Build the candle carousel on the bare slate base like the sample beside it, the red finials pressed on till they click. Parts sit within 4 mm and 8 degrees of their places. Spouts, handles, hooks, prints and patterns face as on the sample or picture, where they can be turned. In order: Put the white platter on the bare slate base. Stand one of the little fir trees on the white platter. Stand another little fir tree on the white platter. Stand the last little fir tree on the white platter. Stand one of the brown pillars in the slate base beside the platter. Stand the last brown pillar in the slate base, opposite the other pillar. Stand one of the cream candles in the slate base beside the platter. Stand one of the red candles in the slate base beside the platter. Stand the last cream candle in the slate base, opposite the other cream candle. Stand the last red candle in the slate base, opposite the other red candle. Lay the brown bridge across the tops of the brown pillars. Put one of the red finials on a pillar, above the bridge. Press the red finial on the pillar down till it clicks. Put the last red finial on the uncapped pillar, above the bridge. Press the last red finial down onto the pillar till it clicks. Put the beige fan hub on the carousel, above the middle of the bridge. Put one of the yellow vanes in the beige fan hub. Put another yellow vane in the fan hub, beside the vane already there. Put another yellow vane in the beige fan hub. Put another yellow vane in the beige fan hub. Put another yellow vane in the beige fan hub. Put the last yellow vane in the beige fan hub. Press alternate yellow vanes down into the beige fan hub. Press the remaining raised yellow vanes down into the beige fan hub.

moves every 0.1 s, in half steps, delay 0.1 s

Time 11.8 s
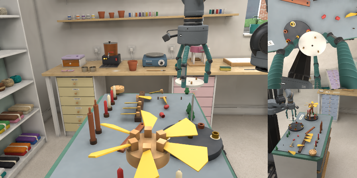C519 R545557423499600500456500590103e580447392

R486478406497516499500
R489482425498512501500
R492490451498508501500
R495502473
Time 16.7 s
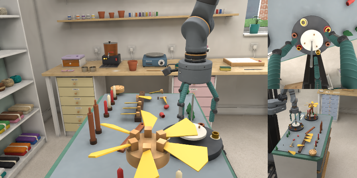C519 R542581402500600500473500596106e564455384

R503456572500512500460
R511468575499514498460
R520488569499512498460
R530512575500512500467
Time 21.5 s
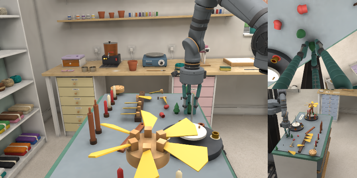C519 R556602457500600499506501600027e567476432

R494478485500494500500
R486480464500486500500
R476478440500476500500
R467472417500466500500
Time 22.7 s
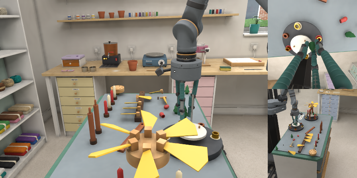C519 R538583409501600501443500582027e559458390

R488500472497488499500
R494516490
R498520497
hold
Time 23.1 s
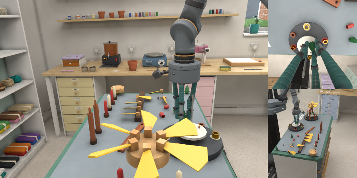C519 R536585405501600499438501579027e558459388

R500500500501500502500
hold
hold
hold
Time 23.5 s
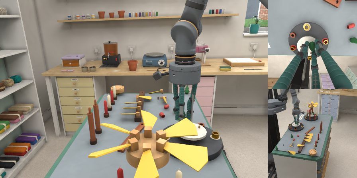C519 R536585405501600500438501579027e557459389

hold
R500502500
R500506500
R501510502502500499500
R501510502
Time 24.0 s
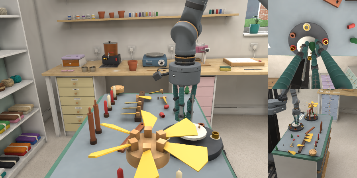C519 R536586405501600500438501579027e557459389

R500510500
R500510500
R500512500
R500510500
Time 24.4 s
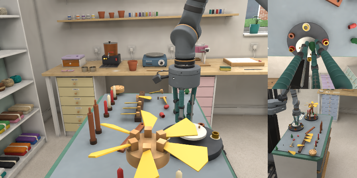C519 R536588405501600500438500579027e555461390

hold
hold
R500500500500500500515
hold
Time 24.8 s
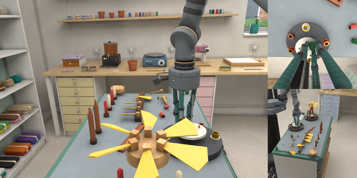C519 R536589405501600500438500579028e555462390

hold
hold
R500498500
R500478500
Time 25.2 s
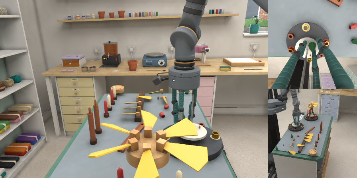C519 R536589405501600500438500579043e554462391

R500454500
R500440504500502500500
R503438512500506500500
R504450526500512500500
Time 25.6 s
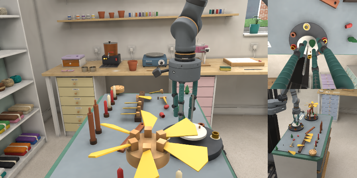C519 R536579406501600501439500580043e562455386

R504468539500518500500
R505486560499524498500
R509502578499530498500
R511516593500536500500
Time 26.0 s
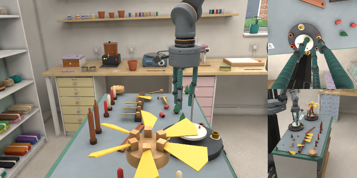C519 R537573414501600501450500586043e564454389

R513524601501540502500
R513526604501540502500
R512528602501540502500
R511530598501538502500
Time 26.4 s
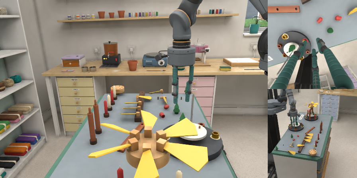C519 R540578438501600500480501598042e563461410

R513528592501534502500
R509524571503526501500
R505518548503518501500
R503522524503510501500
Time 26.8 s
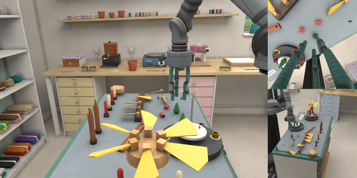C519 R542584455500600499502501600043e563467421

R501526509
R499520503
hold
R499500498500500500500
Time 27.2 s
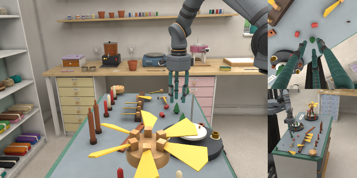C519 R542588458500600500506500600043e562470425

hold
R500500500
hold
hold
R500518500
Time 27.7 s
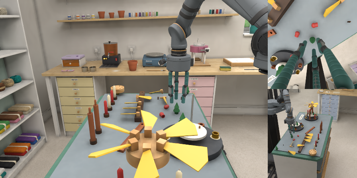C519 R542588458500600500506500600043e562470425

R500536500
R500546500
R500548500
R500544500
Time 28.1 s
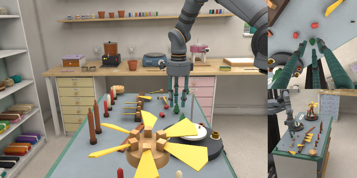C519 R542596458500600500506500600043e559476429

R500536500
R500520500
R500506500
hold
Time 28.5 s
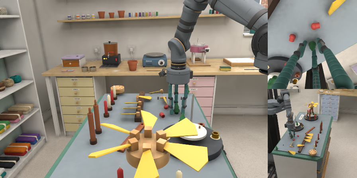C519 R542603458500600500506500600042e558479431

hold
R500500500500500500481
hold
hold
hold
